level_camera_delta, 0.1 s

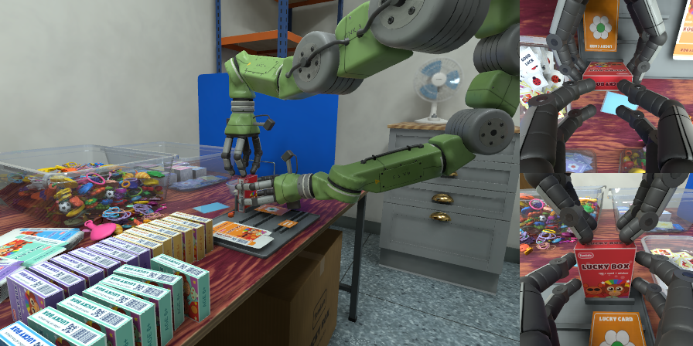R -23 211 803, -85 20 49, 50 0 87, 66, tips 18 -41 146, 18 41 146, -18 41 146, -18 -41 146. L -44 160 816, 0 100 0, -53 0 -85, 25, tips 18 20 146, 18 -21 146, -18 -20 146, -18 20 146. Base. Camera 269, 0 20 98, 100 -1 0

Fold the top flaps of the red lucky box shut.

R500501500500500500491t500505500i500495500m500495500r500505500 L499501500500500500501t500500500i500500501m500500500r500500500 B500500500
